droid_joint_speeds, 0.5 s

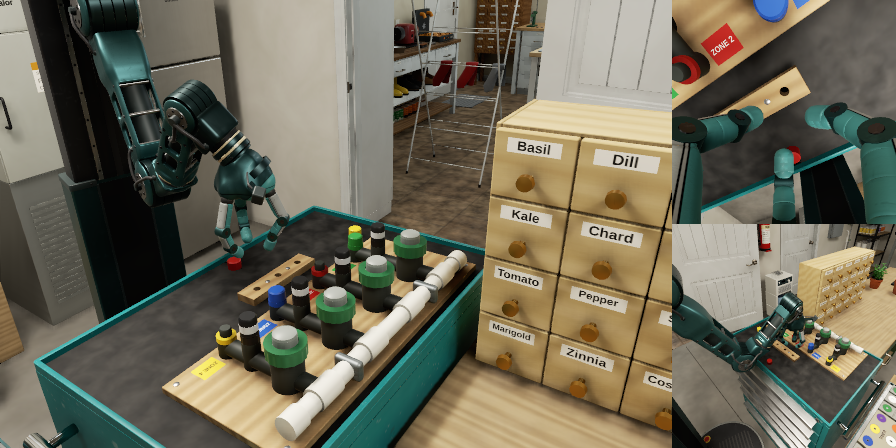R joints 1 21 118 29 -107 151, 482 46 91, -1 0 -100, -71 -70 1, 42, tips 0 -29 152, 26 15 153, -25 15 152. Torso joints 791. Base. Camera 1226 -330 504, -73 54 -42, 61 79 -4

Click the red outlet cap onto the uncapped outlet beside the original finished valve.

[-0.24, -0.73, 0.62, -0.49, 0.32, 0.44, 0.72, 0.000, 0.000, 0.000, 0.000, 0.000, 0.000, 0.000, 0.000, 0.000, 0.000, 0.000, 0.000, 0.000]
